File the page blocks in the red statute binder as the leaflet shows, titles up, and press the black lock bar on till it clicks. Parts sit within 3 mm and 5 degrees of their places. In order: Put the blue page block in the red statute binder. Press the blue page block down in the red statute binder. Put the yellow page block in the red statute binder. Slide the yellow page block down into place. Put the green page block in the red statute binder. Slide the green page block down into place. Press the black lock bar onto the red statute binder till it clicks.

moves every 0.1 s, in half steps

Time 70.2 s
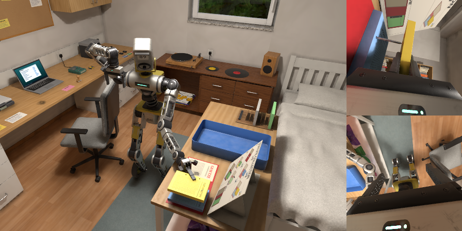C534 R411678604500600500406500534110e365638658 L534759476539500408500400500020e490751595

L499514502
L500518500
L500522500
L499524502
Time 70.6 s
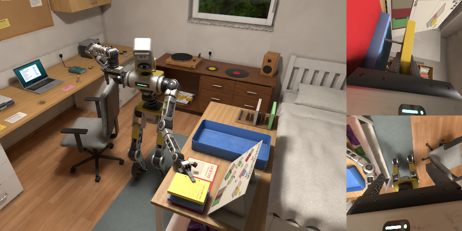C534 R411678604500600500406500534110e365638658 L534764476539500408500400500020e491752595

L500522500
L500512500
hold
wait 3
L499496502
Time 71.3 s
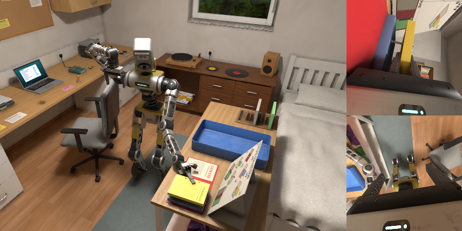C534 R411678604500600500406500534110e365638658 L534767476539501408500400499020e493752595

hold
hold
hold
L499498502498500499524
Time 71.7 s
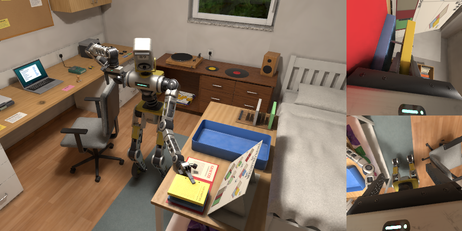C534 R411678604500600500406500534110e365638658 L534767476539500408500400500025e493752595

hold
hold
hold
L495502509
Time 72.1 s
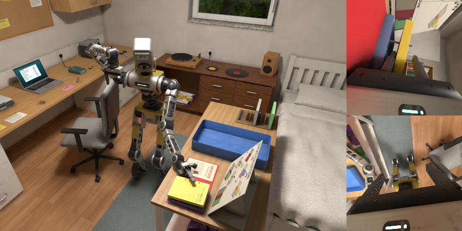C534 R411678604500600500406500534110e365638658 L534766476539499408500400500044e493753595

L486502527
L481502544
L477500554
L477498555
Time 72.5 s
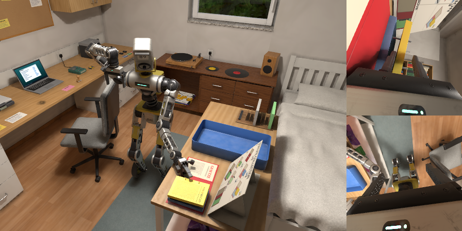C534 R411678605500600500406500534110e365638658 L530766486538500408500400500044e486758603

L477496555
L483484543500500500500
L491466520
L499454504
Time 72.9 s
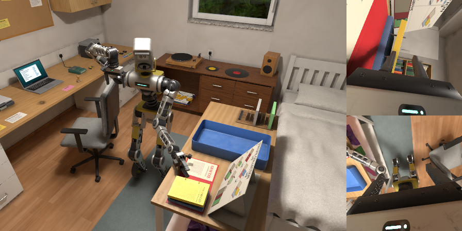C534 R411678605500600500406500534110e365638658 L527761494538500408500400500044e479760612

L501450498
L505456491
L510470478
L514486467
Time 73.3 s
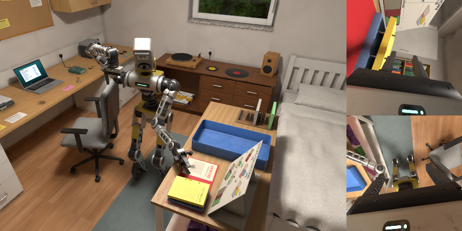C534 R411678605500600500406500534110e365638658 L528753490538500408500400500044e477757608

L517496463
L515506469
L509518480
L504530489
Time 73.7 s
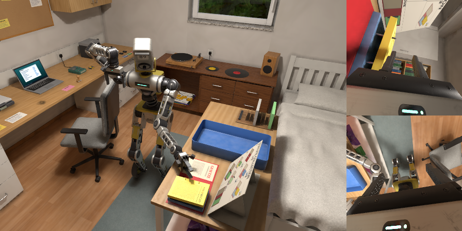C534 R411678605500600500406500534110e365638658 L531756484538500408500400500044e482755602

L499536496
L500536500
L500536500
L500532500
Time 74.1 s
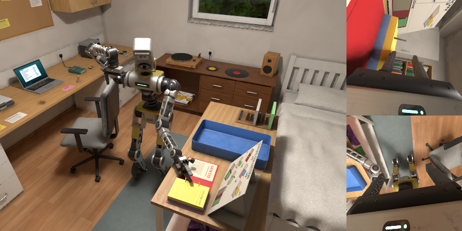C534 R411678604500600500406500534110e365638658 L531763484538500408500400500044e485757603

L500510500
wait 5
L500502500
hold
hold
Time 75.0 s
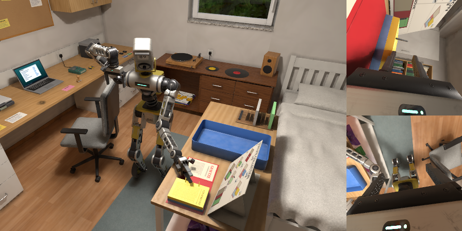C534 R411678605500600500406500534110e365638658 L531764484538500408500400500044e486757603

L493486514
L486466529
L487440538504502495500
L491422537508506490500
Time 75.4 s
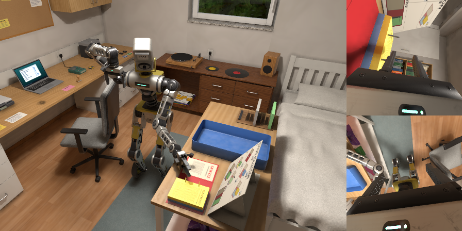C534 R411678605500600500406500534110e365638658 L528755491537501407498400498044e480758607

L504408527512510485500e497504509
L516400514515514480500e525504490
L528398510516514478500e543500473
L535400510516514478500
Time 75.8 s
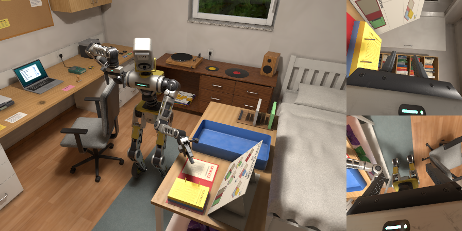C534 R411678604500600500406500534110e365638658 L532733494528507404482402488044e483758605

L544406513518514479500
L551410518518516479500
L559420525519516477500
L564432529519516475500
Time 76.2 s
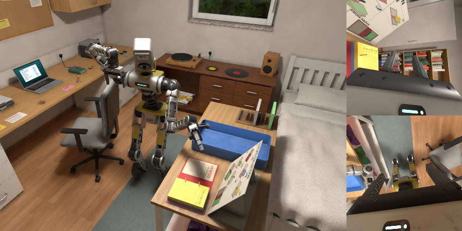C534 R411678605500600500406500534110e365638658 L544714499520516403464410478044e500755596

L559450531519516477500
L550470528518516479500
L535486521515512482500
L523494514509508486500
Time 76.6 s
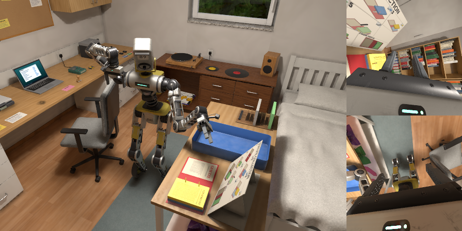C534 R411678605500600500406500534110e365638658 L554708504513525404448419472044e517750593

L510500508
L503500503503502499500
hold
hold
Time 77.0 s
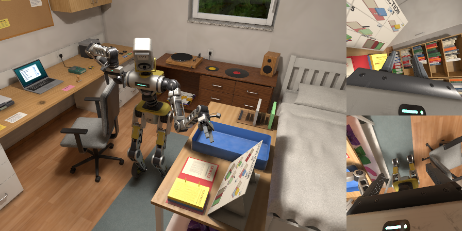C534 R411678605500600500406500534110e365638658 L555708505512526404446421472044e519750593

B499500500
B497500499
L500500500 B492500496
B486500493
